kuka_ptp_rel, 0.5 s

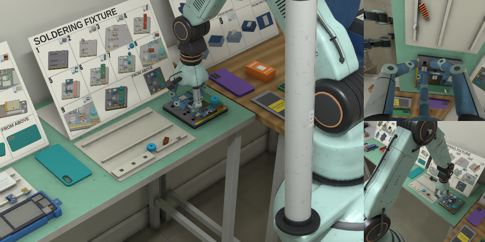R joints 0 30 112 -1 31 23, 438 0 869, -1 -1 -100, 92 -38 0, 28, tips 0 -22 146, 19 12 146, -19 11 146. Torso joints 280. Base. Camera -574 972 1841, 59 -55 -59, -68 -74 1

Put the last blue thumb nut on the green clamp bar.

PTP_REL {A1 -8.95, A2 0.11, A3 -0.04, A4 -2.71, A5 -0.07, A6 -46.47}
GRIP(29.4)
SET_thumb({thumb_x 0.0, thumb_y -0.9, thumb_z 0.0})
SET_middle({middle_x -1.0, middle_y 0.5, middle_z 0.0})
